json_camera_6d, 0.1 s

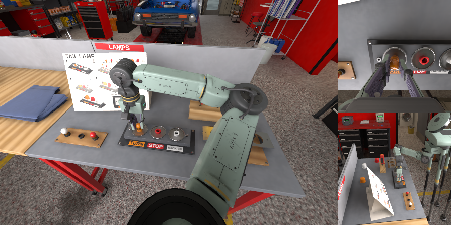R -135 51 571, 1 71 71, 99 10 -11, 22. Base. Head 8 45. Camera 512, 0 -71 -71
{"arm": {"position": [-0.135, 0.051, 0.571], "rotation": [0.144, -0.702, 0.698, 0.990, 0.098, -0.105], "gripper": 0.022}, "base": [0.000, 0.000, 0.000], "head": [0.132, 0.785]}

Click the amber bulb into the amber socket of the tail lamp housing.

{"arm": {"position": [-0.135, 0.059, 0.578], "rotation": [0.144, -0.701, 0.698, 0.990, 0.100, -0.104], "gripper": 0.000}, "base": [0.000, 0.000, 0.000], "head": [0.133, 0.785]}
